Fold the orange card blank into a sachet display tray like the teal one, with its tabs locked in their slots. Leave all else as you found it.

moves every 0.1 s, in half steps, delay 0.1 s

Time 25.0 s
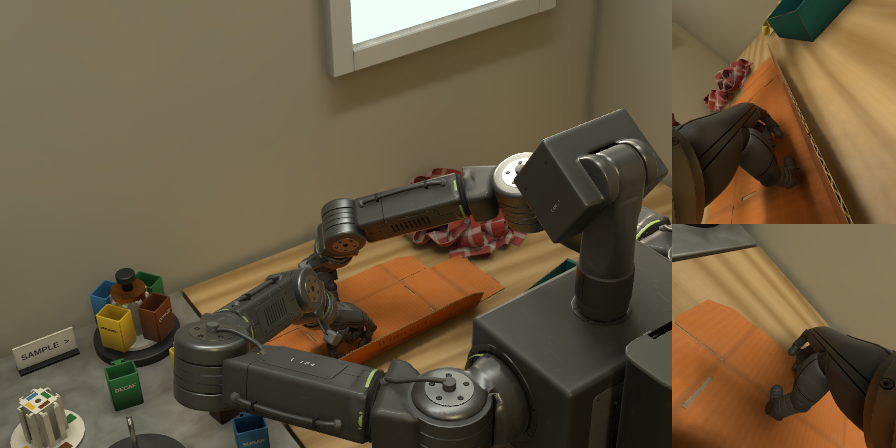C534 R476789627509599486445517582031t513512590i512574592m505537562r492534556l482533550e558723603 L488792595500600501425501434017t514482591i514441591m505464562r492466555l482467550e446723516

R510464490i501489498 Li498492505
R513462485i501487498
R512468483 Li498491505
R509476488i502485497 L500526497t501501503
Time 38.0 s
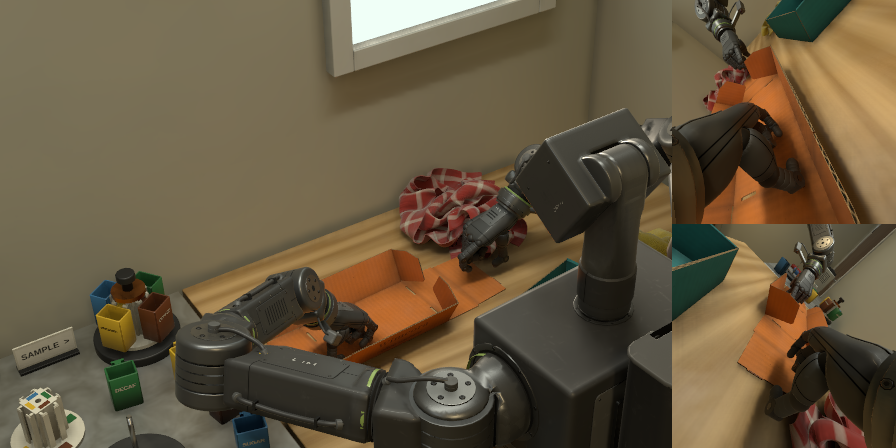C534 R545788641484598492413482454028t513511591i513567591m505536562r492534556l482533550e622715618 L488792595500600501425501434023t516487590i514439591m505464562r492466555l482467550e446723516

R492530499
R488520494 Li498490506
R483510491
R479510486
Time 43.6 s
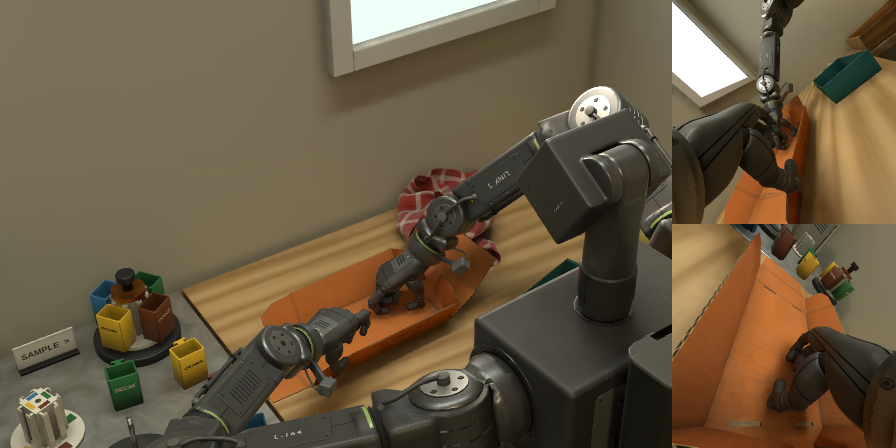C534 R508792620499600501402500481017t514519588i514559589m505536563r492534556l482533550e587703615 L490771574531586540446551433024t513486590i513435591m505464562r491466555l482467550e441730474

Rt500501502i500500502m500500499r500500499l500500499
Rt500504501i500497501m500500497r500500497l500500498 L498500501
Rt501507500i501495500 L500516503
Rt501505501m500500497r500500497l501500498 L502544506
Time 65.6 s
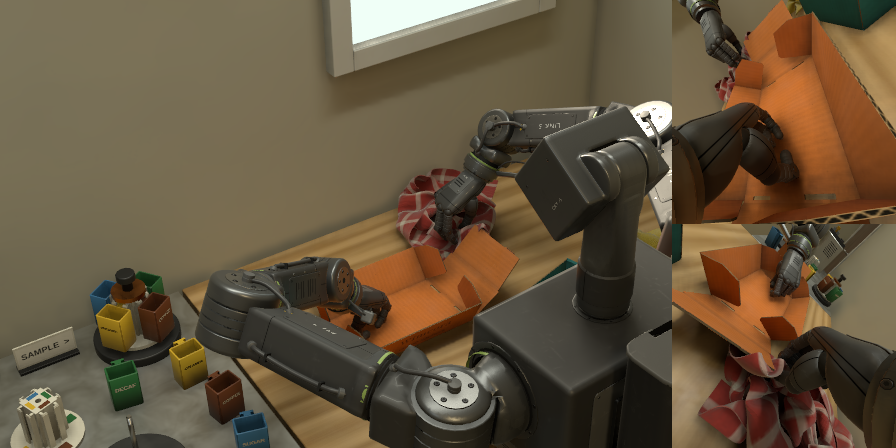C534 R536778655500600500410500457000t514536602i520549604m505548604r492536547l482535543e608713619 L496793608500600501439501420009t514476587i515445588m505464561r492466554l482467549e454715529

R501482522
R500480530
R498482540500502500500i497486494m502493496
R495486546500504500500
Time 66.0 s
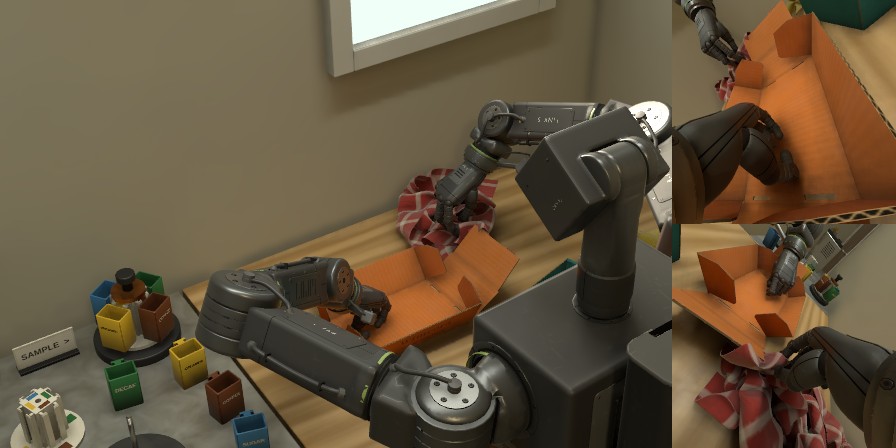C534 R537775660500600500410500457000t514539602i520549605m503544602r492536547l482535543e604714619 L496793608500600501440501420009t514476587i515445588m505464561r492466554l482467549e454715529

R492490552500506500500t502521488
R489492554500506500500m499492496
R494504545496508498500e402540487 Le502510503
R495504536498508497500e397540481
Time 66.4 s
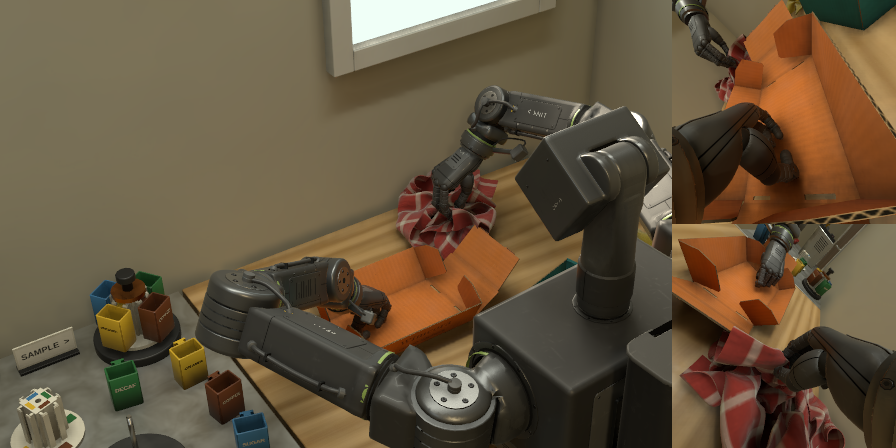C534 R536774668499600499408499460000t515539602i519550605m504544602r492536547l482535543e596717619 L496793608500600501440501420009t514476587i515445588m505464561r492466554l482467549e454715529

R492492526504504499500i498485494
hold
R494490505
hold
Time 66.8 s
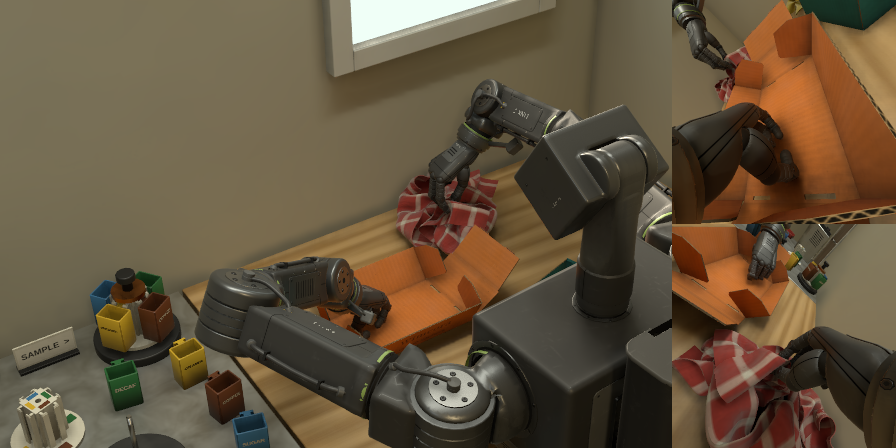C534 R535773672500600500407500462000t515540601i520550605m504543602r492536547l482535543e583722616 L496793608500600501439501420009t514475587i515445588m505464561r492466554l482467549e454714530

hold
hold
hold
R502506496t501520489
R502510496t500512494i498489496m501498499r500499501l500500501
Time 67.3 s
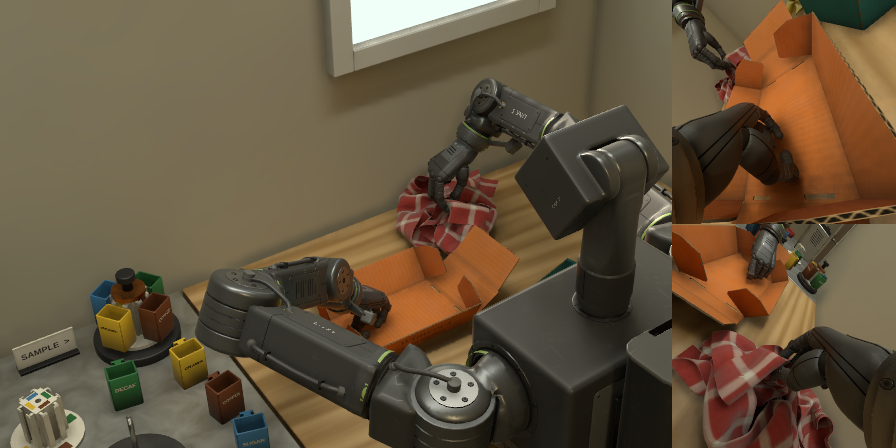C534 R534773673500600500407500462000t515540601i520550605m504542602r492536547l482535543e582723616 L496793608500600501439501420009t514475587i515445588m505464561r492466554l482467549e454714530

R502510496t498497501i499497499m501505502r500498505l501498505
R501508494t497489503i500501500m501508503r500497506l500499505
R501506494t497484503i500503500m501512503r500499506l500499503
Rt496484502i500504500m501511502l500500501
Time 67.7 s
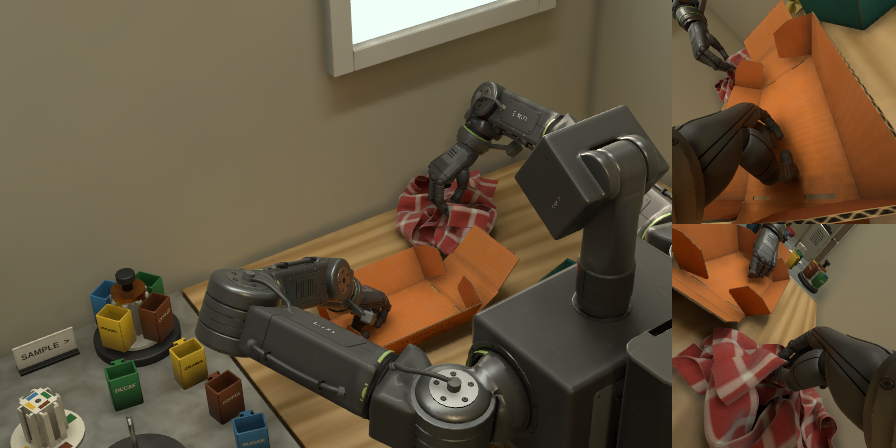C534 R535775672500600500407500462002t514534603i520550605m505548604r492533552l482534547e583723616 L496793608500600501439501420009t514475587i515445588m505464561r492466554l482467549e454714530

R502500496t499493501i500503500m501504501r500501503l501499503
Rt500498500i500502500m500501500
R502496496t500499500i500502500m500501500l500500501
Ri500502500l500500501
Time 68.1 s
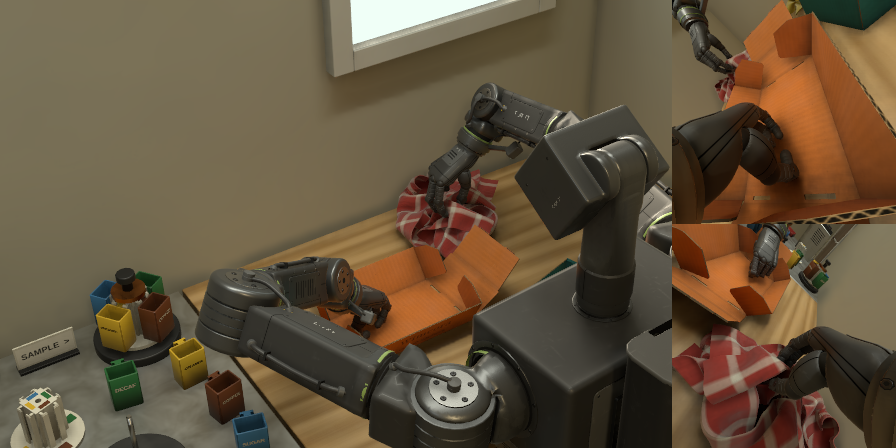C534 R535775672500600500407500462018t512524605i520554605m505555605r492534556l482533550e584722617 L496793608500600501439501420009t514475587i515445588m505464561r492466554l482467549e454714530

R502490496t500497500i500504500m500503500
R501484494i500502500 L499512496
R500464490498498501500t500495500i500504500m500504500 L499492496
R498444484t500498500i500502500m500502500l500500499 L499464496
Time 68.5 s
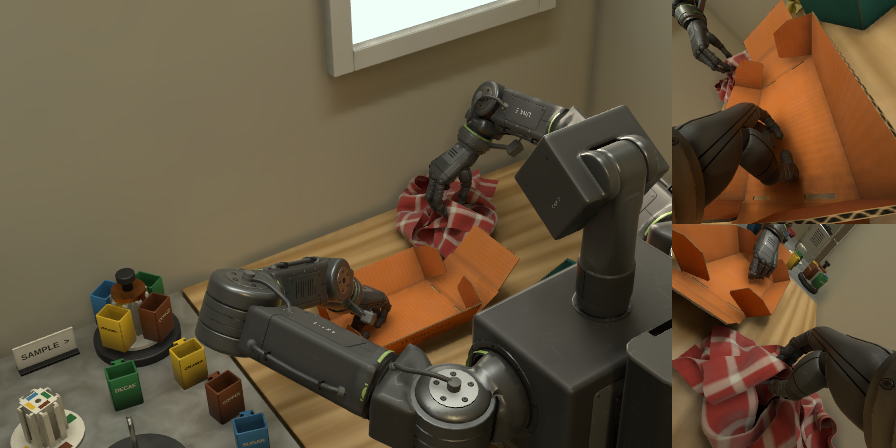C534 R535774672500600500407500462023t512522605i520557605m505557605r492534556l482533551e586720617 L496793608500600501439501420009t514476587i515445588m505464561r492466554l482467549e454714530

R496434478500498500500t500495500i500505500m500505500e535452506 L499416496
R492436470500498500500t500498500i500502500m500502500e535456503 L501378494t500502501r500500501
R483454465501496502500t500494500i500505500m500506500 L502380493500496500500i500499501m500500501
R472476461502494503500t500498500i500502500m500502500 L502404493500490500500t500502500i500498500
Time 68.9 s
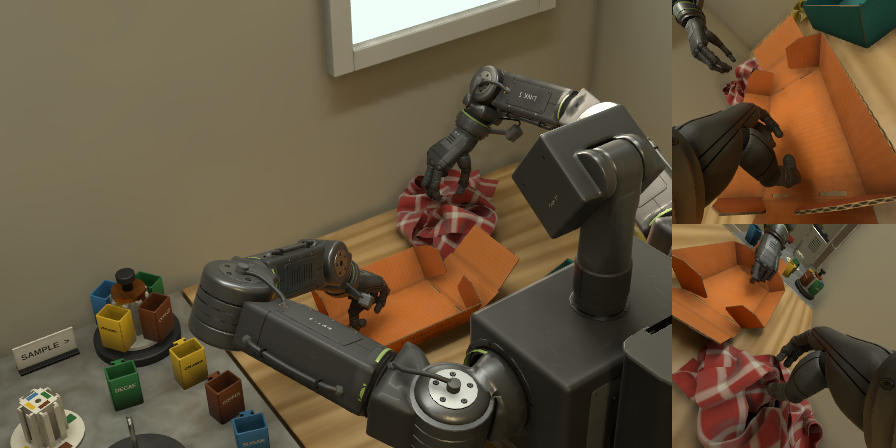C534 R534764670500600500408500461032t512517605i520562605m505562605r492534556l482533550e592711618 L496782607500600500439500420016t514481590i514440591m505464561r492466554l482467549e453708527

R457492455505494506500t500494500i500506500m500506500 L503430490502474499500t500503500i500497500l500500501e509432483
R444500447505494509500t500498500i500502500m500501500 L503446488503458498500e518420484
R430500435507494512500t501494500i500506500m500506500 L507458480505440496500t500503500i500498500e524416482
R418500427507492515500t501498500i500502500m500502500 L508466474508426497500i499498500e515442481
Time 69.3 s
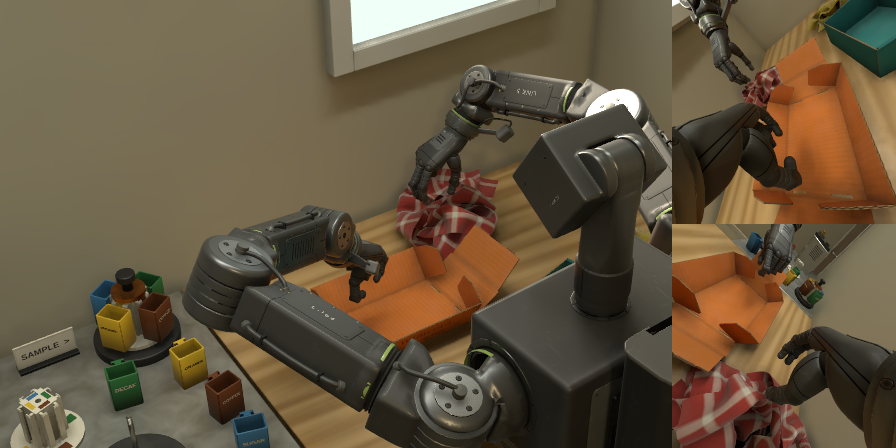C534 R527762663497600502409498458041t512513605i520566605m505567605r492534556l482533550e595706618 L496767606500600501450501413020t514484590i514437591m505464562r492466555l482467550e454696523

R404500418509492518500t500494500i500506500m500506500 L509474473508418497500e506470485
R393502410510492520500t500498500i500502500m500502500 L509480475510414497500t499502500i499498500
R385504407511492521500t500494500i500506500m500506500 L509484478512414499500
R388504410511492521500t500495500 L508488481513418500500t500501500i500499500
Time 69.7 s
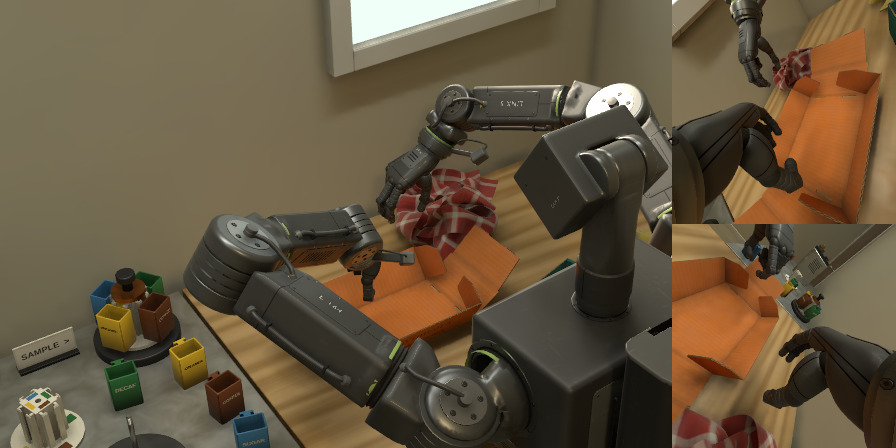C534 R509762648486599508412492453051t513508605i520572605m505572605r492534556l482533550e592703617 L498763601500600506500506400024t513486590i513435591m505464562r492466555l482467550e456689521

R420504435508494517500 L506492485511442501500
L504496492506468501500
R487500487
hold
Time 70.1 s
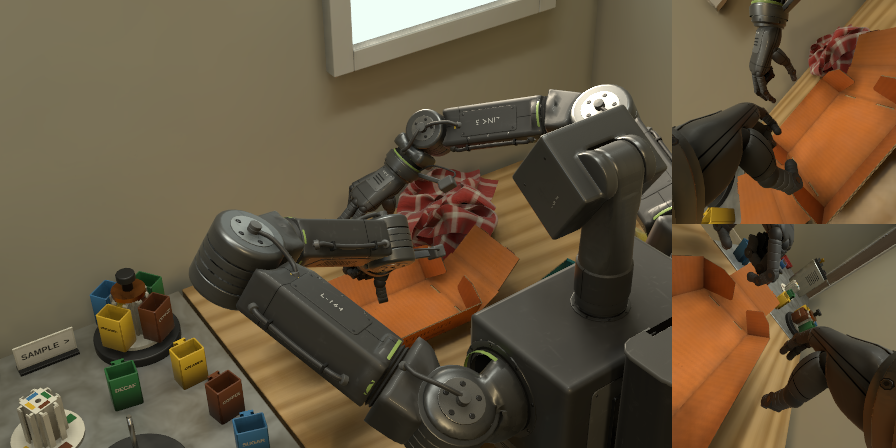C534 R496762639478597511414487450060t512503605i520576605m505576605r492534556l482533550e588704616 L498761600497599511530511405025t513487590i513434591m505464562r492466555l482467550e458689523

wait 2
L500500497
hold
R502498496 L501500494
R504498495
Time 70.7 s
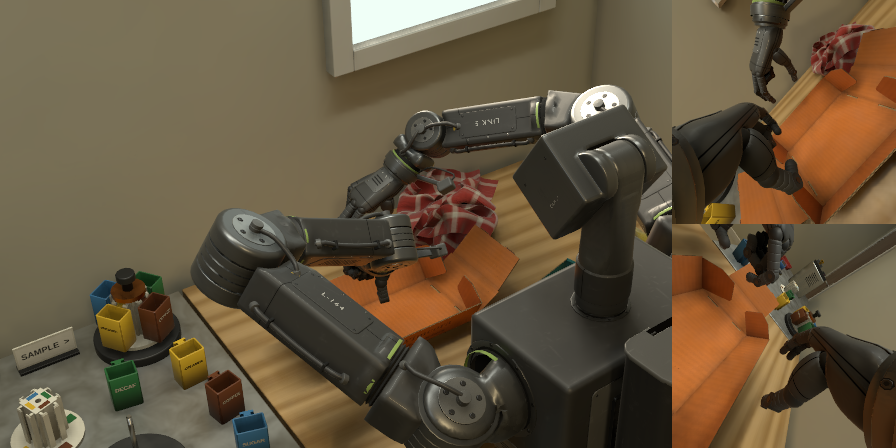C534 R495762639478597511415486450060t512503605i520576605m505576605r492534556l482533550e588704616 L498761600497599510531511406025t513487590i513434591m505464562r492466555l482467550e458689523

hold
hold
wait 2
Lt500501501i500498501m500500501
Lt500508507i500490503m499497510r500500503l500500501
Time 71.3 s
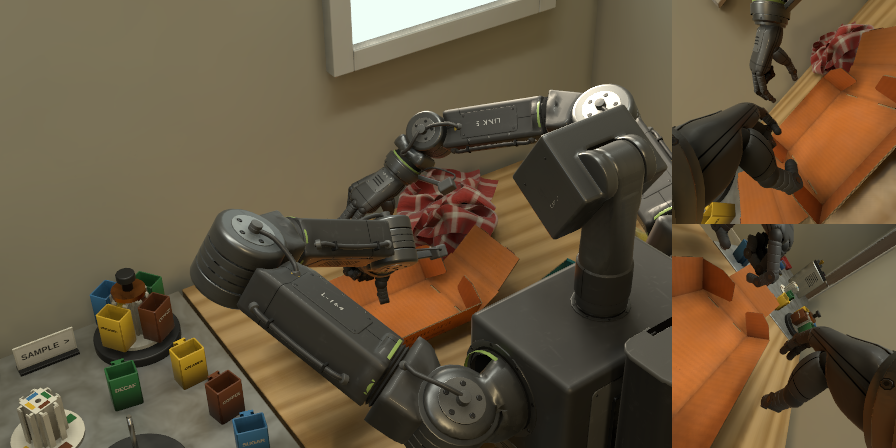C534 R496762638478597511415486450060t512503605i520576605m505576605r492534556l482533550e589704616 L498761599497599510531511406025t513487590i513434591m505464562r492466555l482467550e458689523

Lt500521511i501472504m498477530r498493525l500500513
Lt500532505i503464499m498445532r497464541l497483534
Lt499536491i505469494m499433516r497430529l493447531
Lt498524488m500452500r499433507l491430505
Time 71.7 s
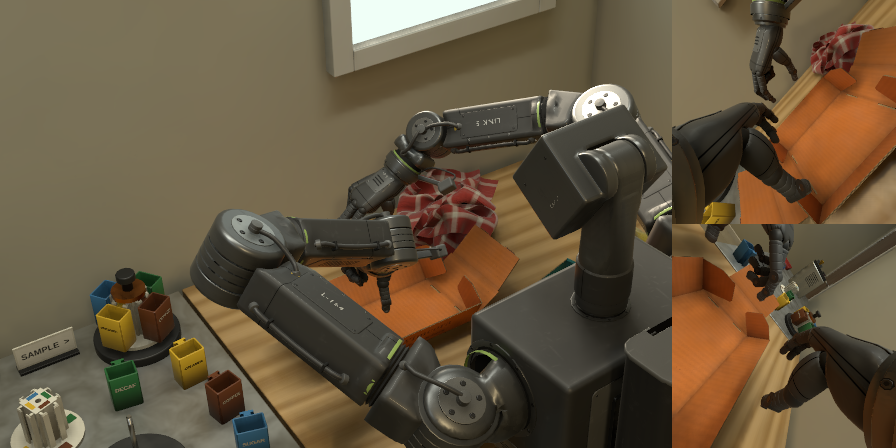C534 R496762638478597511415486450060t512503605i520576605m505576605r492534556l482533550e589704616 L498761599497599510531511406081t514513600i515401594m503427598r488447592l481461577e458689523

Lt499513491i502493497r502464494l493447486
Lm500491495r501487493l499476483
Lm500495497r501493496l501493492
R498508504 L504506495501490502500
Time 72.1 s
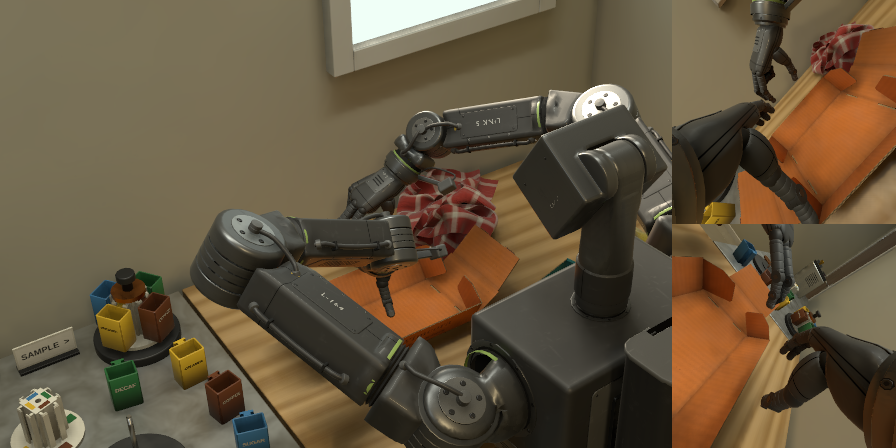C534 R496762638478597511415486450060t512503605i520576605m505576605r492534556l482533550e589704616 L498761599497599510531511406081t512531590i518390590m503391592r489393590l473396571e458689523

R494522512 L510520490504474502500e519504531
R493540518 L513534487507466502500
R493550518 L513544490504468502500
R496562511 L508556494504478502500
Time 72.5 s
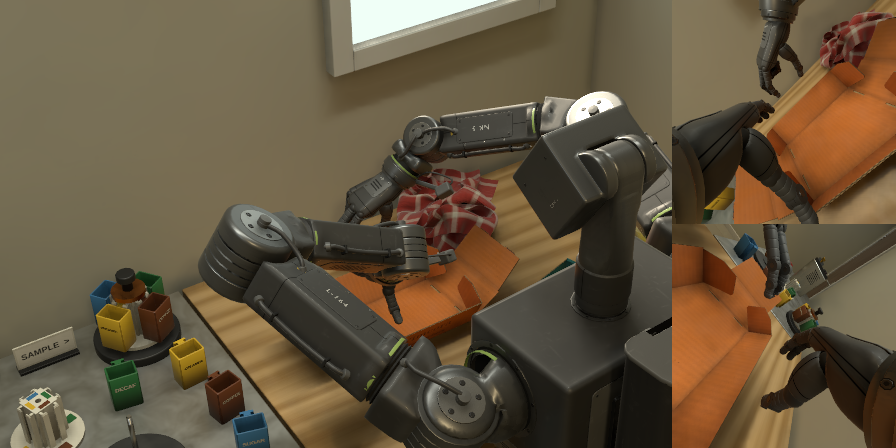C534 R495768641478597511415486450060t512503605i520576605m505576605r492534556l482533550e586708616 L500766598494599512546513412081t512531589i518390590m503389591r490389588l474395570e461691529

R498574504500500500500 L504566495
R500572500 L502566496
R502558496 L500554500e504534522
R506534488 L496532508
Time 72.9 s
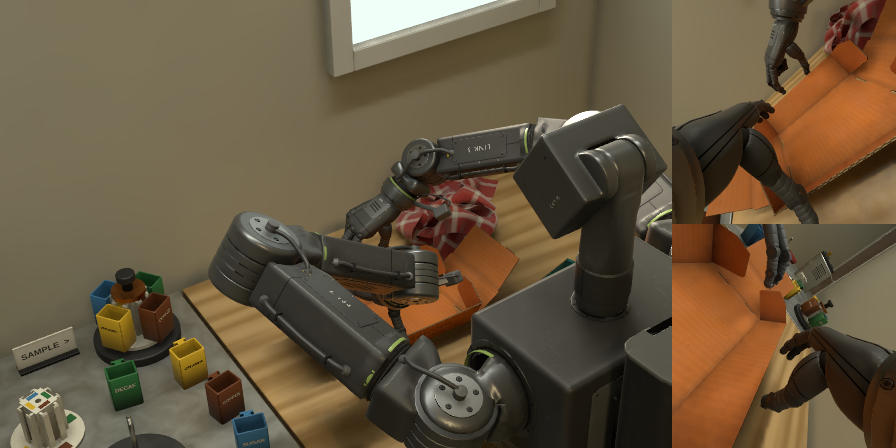C534 R494779642478597511415486450060t512503605i520576605m505576605r492534556l482533550e584715617 L500776598493599512550514415081t512531589i518390590m503389591r490389588l474395570e462697533

R515510473 L489510519500500500500
R520496464t500502500i500499500m500499500 L482496526
R522490460t501510500i500494500m500495499r500500498l500500499 L479492531
R519490463t501519499i499490500m500490499l500500498 L479492531
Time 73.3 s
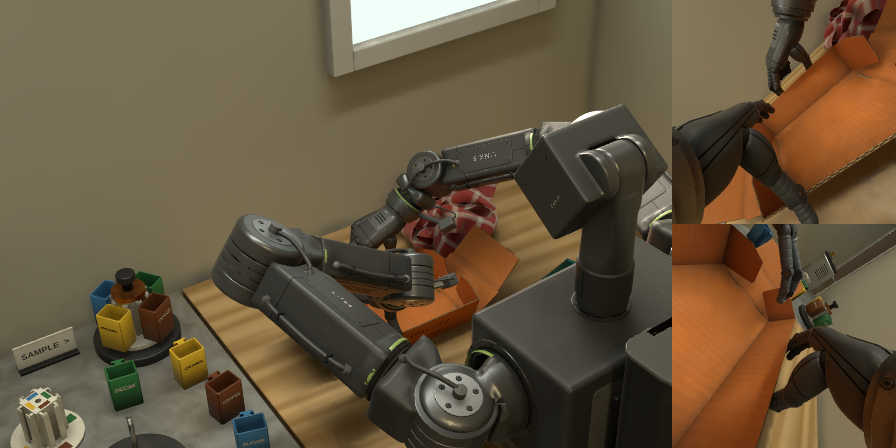C534 R496781638477597511415486450058t513504605i520575605m505575605r492534556l482533550e587715617 L498778601493599512550514415081t512531589i518390590m503389591r490389588l474395570e462699535

R514490466t502529495i499484499m500485497r500500497 L482494529t500500499
R509492473t499496500i501500500m500500501r500500501l500500501 L484494522
R505494481 L491496515500500500500
R500496487t499485501m500506501 L495500506496500498500
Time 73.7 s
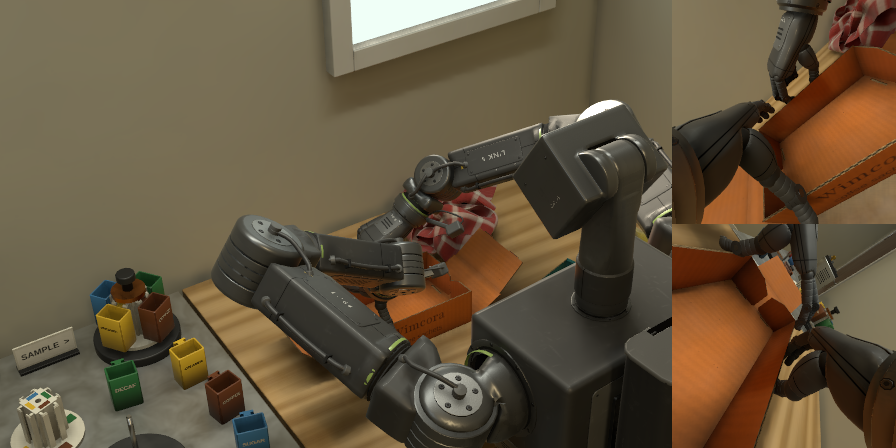C534 R499780633478597511415486450040t513515605i519567605m506568605r492534555l482533549e591711618 L495777606494599511550513415081t512531588i518390590m503389591r490389588l474395570e462699535

R497498490i501505500m500501500 L498504501492500496500
Rt501500500i502502500m500498500 L498510501488500491500e504502505
R497498492t500501500i502502500 L500514500484500489500t500499501e505502506
R493492500i502501500 L498514501485500491500e505502506
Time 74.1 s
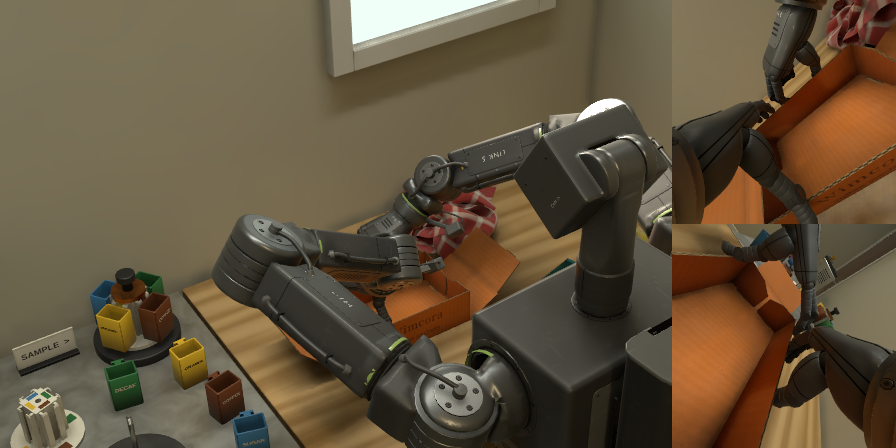C534 R498780632478597511414486450045t513510604i519568605m505568605r492534555l482533550e591711618 L495778606498600504551505414081t512531588i518390590m503389590r490389588l474395570e462698535

R487482513i502501500 L500510500491500495500t501499501
R486456518 Lr500501500
R491424515 Li500503502m500503502
R498402504i499499500 Lm500504502
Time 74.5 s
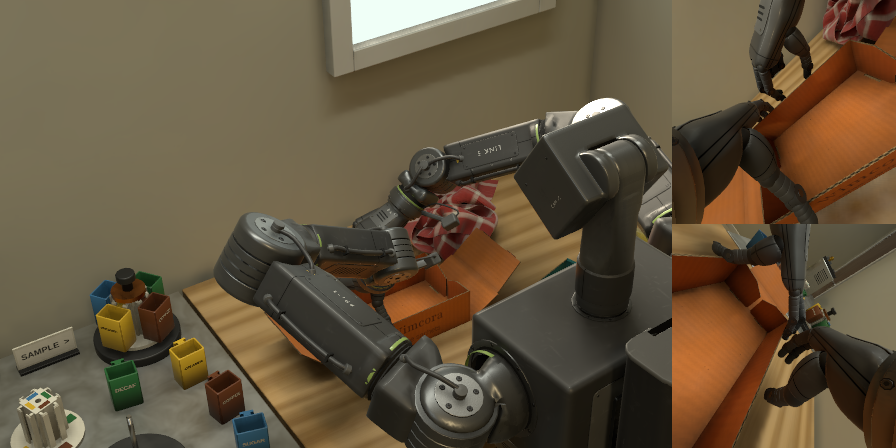C534 R496773634478597511415486450045t513511604i521569605m505568605r492534555l482533550e589708617 L495779606500600500551500414081t513532588i518388588m503387589r490388587l474395570e463698535

R506400498 Lt501499502i499504503r499502501
R524414495499502498500 Lm500504503
R551434494495504496500 Li499505504m500504503r500503502
R584450494492508493500 Lm500505503r500503502
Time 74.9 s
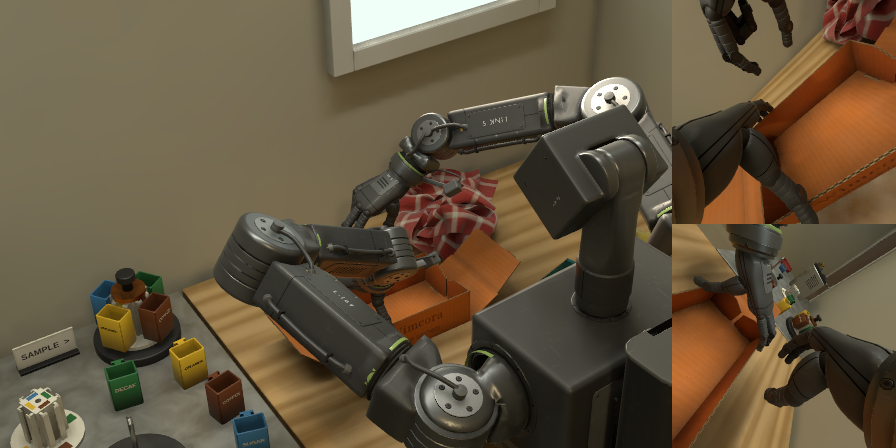C534 R499759634478597511414486450044t513511604i520568605m505568605r492534555l482533550e592701616 L495779606500600500551500414081t513532589i518388588m503388590r489388587l474395570e463698535

R615462495489510489500 Li500505504
R638470492486512488500e621478493 Li500506504
R651478493485512487500e637502491 Lm500505503
R658484492483512488500e643524486 Lr500503502
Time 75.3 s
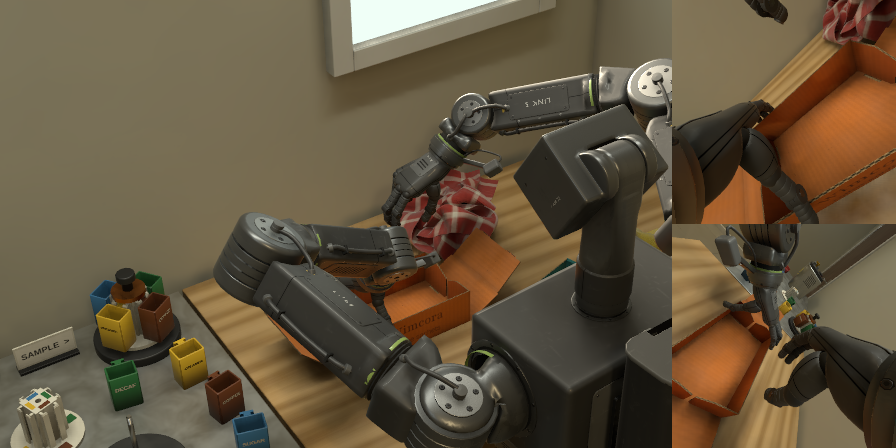C534 R518753633484598506411488457044t513511604i520568605m505568605r492534555l482533550e608694615 L495778606500600500551500414081t513532589i518389589m503388590r490388587l474395570e463698535

R659490494482514486500e643542479 Li500506504m500506503
R632496494486512488500e614544478
R580498496e566528484 Li500507504
Lt501498501r500503503
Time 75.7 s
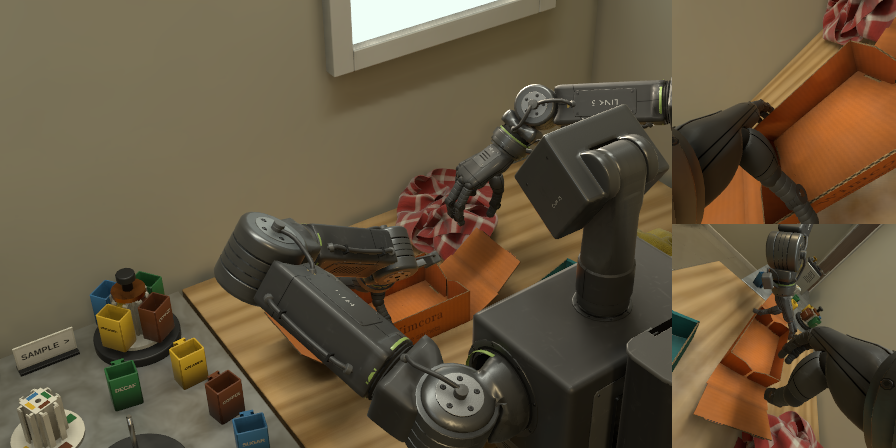C534 R543751631490599498407490464044t513511604i520568605m505568605r492534555l482533550e632699611 L495778606500600500551500414081t513532589i518389589m503389591r489389587l474395570e463698535

R509500498498500497500
Li500507505
hold
R508502501
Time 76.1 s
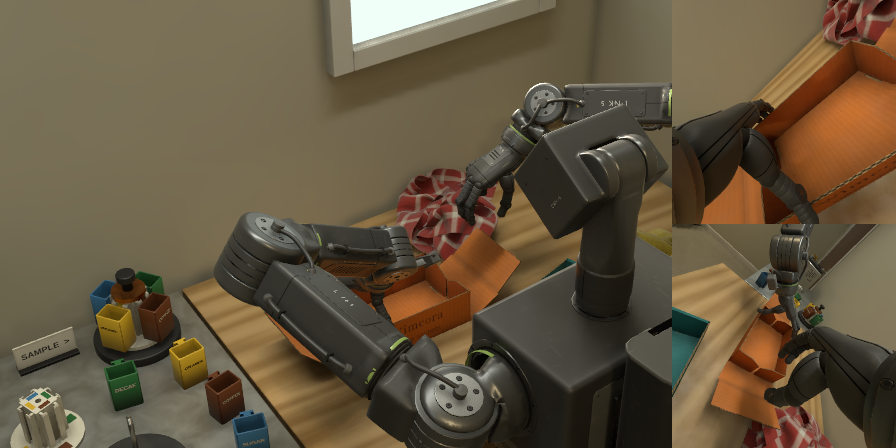C534 R545751631491600497407491465044t513511604i520568605m505568605r492534555l482533550e636700610 L495778606500600500551500414081t513532588i518390589m503389591r489389588l474395570e463698535

R544516521 Lt500498502
R584536544500502500500 Lr500502501
R607556554500504500500e561558481 Lt500498503
R606572552e551558484
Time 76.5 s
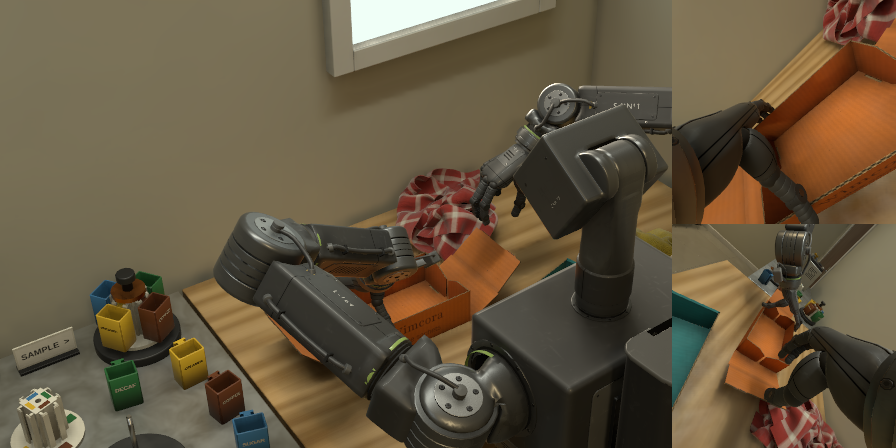C534 R554755636491600497407490465044t513511604i520568605m505568605r492534555l482533550e639703609 L495778606500600500551500414081t513532588i518390589m503389591r490389588l474395570e463698535

R576586537500502500500e528544491
R543594520500500503500i500501500m500501500e510538500 Li500507505m501506502
R514588505497500510500e498532504
R491568492495500516500t500497500i500503500m500503500e495530506
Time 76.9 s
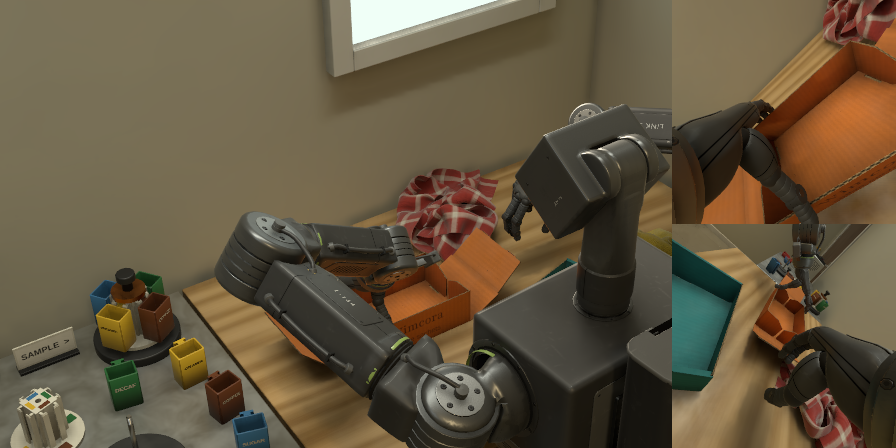C534 R566770642489599496407489466044t513511604i520568605m505568605r492534555l482533550e646712607 L495778606500600500551500414081t513531589i518390589m503389591r489389588l474395570e463698535

R455522471493496523500i500502500
R422478454489494529500i500502500 Lt500498502
R407468445487492535500t500497500i500503500m500503500 Li500507505
R409480447483490541500t500498500i500502500
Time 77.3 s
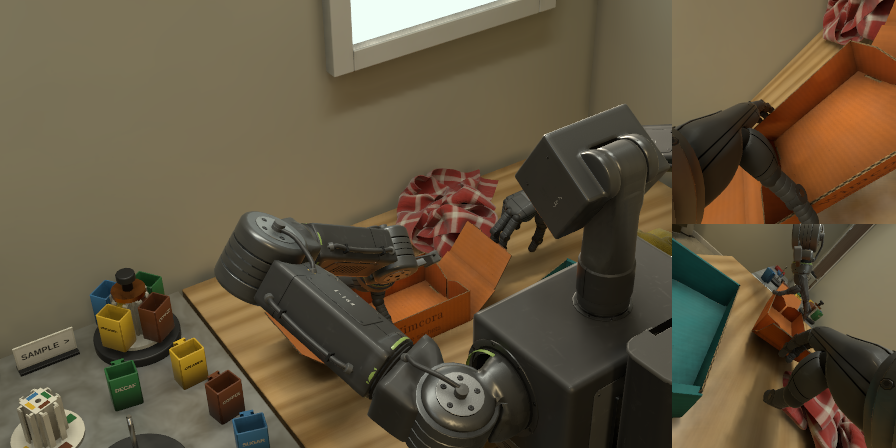C534 R558773637476597491410474465050t513508604i520571605m505570605r492534555l482533550e645716609 L495778606500600500551500414081t513531589i518390589m503389590r489389588l474395570e463698535

R411498450479488549500 Lm500505503
R411508453478486550500t500502500i500497500m500498500
R415512455482486536500t500507500m500497500
R420512458490486520500t501515499i500494500m500493499r500500498l500500498 Li500508505
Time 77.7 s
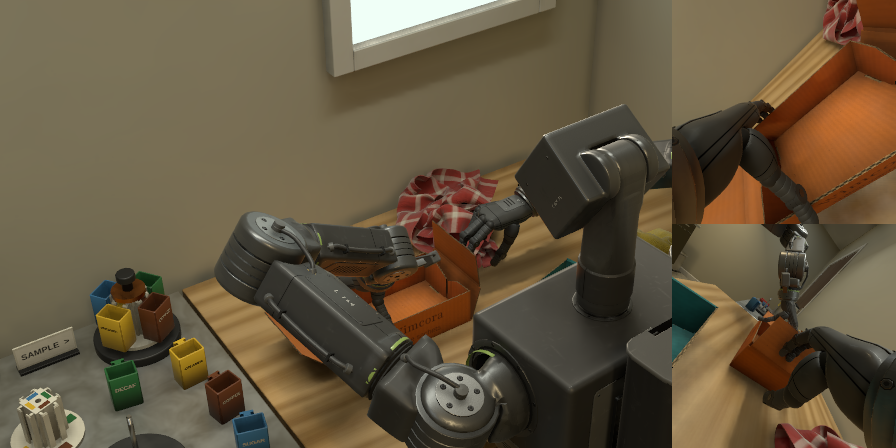C534 R540773628451584476425445463048t513509604i520570605m505570605r492534555l482533550e636724613 L495778606500600500551500414081t513531589i518389589m503389591r489389588l474395570e463698535

R436510466501488502500t502524496i499490499m500489498l501500498
R451508472507492487500t502524494i499488498m499487497r500500497
R466508478516496472500t499493501i500503501m500500501r500500501l500500502
R475508484522498460500t498487503i501505502m500502502l500500502
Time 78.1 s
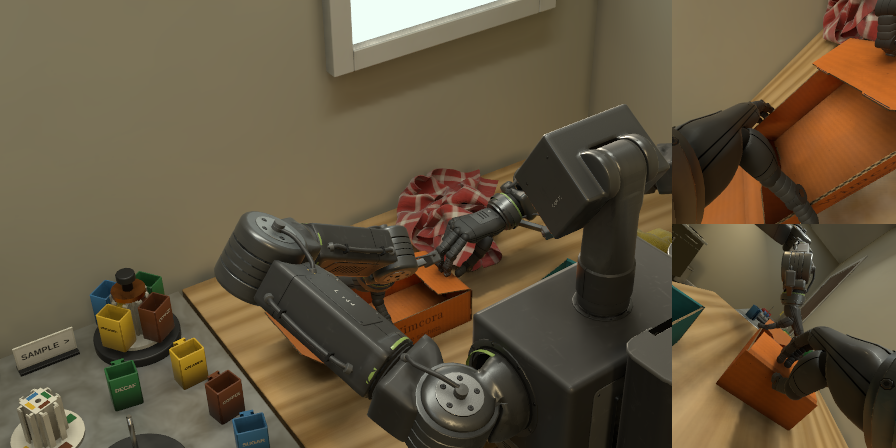C534 R531774623454585474426447458014t514532601i519557604m505559603r492534553l483533548e630725615 L495778606500600500551500414081t513531589i518390590m503389591r489389588l474395570e463698535

R483510488525500458500t498485504i501506502e451434512 Lt501497502
R490512493524500459500t500496501i501498500m500498501e453434508
R496512498522500466500t501505499i500497499m500499500e455438504 Lt500497502
R499514498518500471500t500504500i500495500m500501501r500500501e461452502
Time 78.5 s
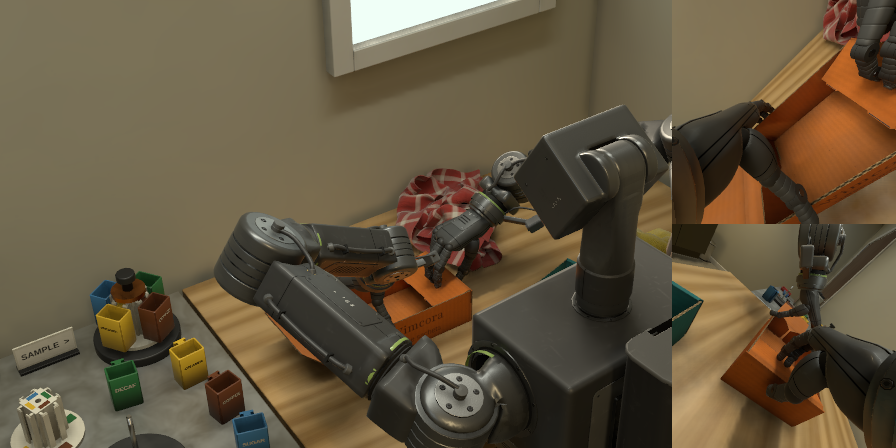C534 R529776622476596486417472453033t512516605i520562606m505561605r492534555l482533550e623715617 L495778606500600500551500414081t513532588i518390590m503389591r490389588l474395570e463698535

R500512500515500476500t500508499i499496500m500498500r499500500e466464501
R502510499511500479500t500507499i499496499m500497499r500500499l500500499e473476501 Lr500501501
R503508500509500483500t501507499i499496499m500495499r500500498l500500498e480484500
R503508500509500485500i500496499r500500498e483490501 Li499508505
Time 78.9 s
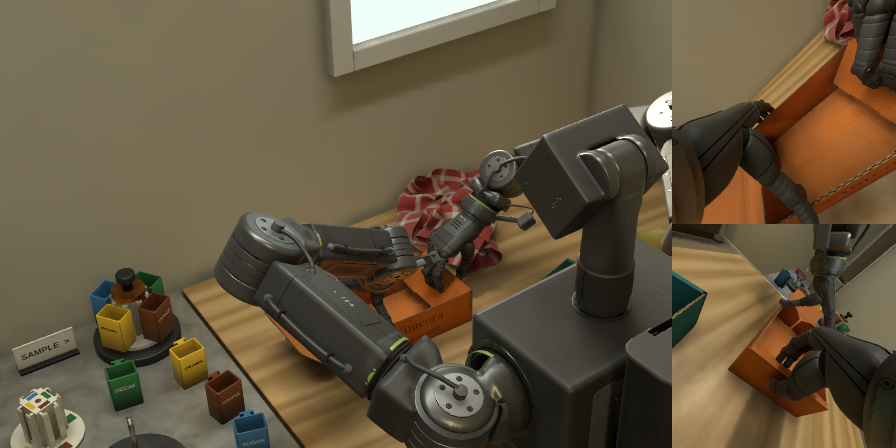C534 R529778622490599494414488451023t513524604i520559605m505560605r492534555l482533549e617708618 L495778606500600500551500414081t513532588i518390590m503390591r490389588l474395570e463698535

R503508500507500487500i500496499e487492500
R503508500507500487500t500503499i500495499m500497499e486496501
R503508500507500490500e490496500 Lt499497503
R503506500m500498500e490496500
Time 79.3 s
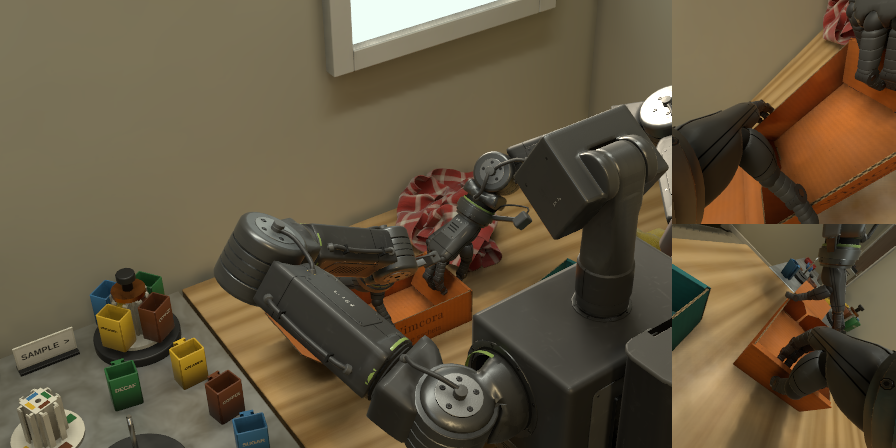C534 R530780623497600498413497450017t513527603i520556605m505557604r492534553l482533548e615706618 L495778606500600500551500414081t513532588i518390590m503390591r490389588l474395570e463698535

R503504500502500496500t500503500m500498500r500500499e493498500 Lr500501500
R503502500t500504499i499497500m500498500l500500499
Rt501506499i499496500m500497500 Lt500496503
R503502500t501506498i499495499m500496499r500501499l500501499 Lt500496504
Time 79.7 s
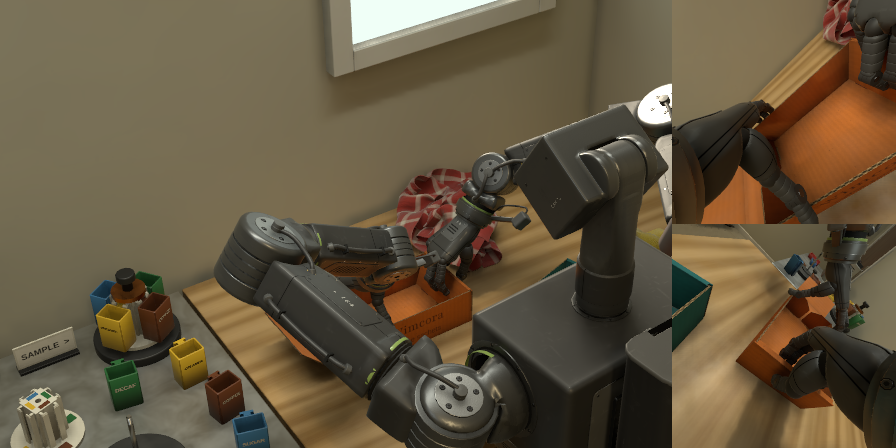C534 R531780623500600500413500450012t513530603i519554605m505555604r492534552l482533547e614705618 L495778606500600500551500414081t513532588i518390590m503390591r489389587l474395570e463698535

Rt501507498i500494499m500495499 Li500508505
Rt500508498i500494499m500495499r500501499 Lr500501501
R502498499t500508498i500494499m500495499r500500499l500500499
Rt501510496i499494498m500495498 L502506496
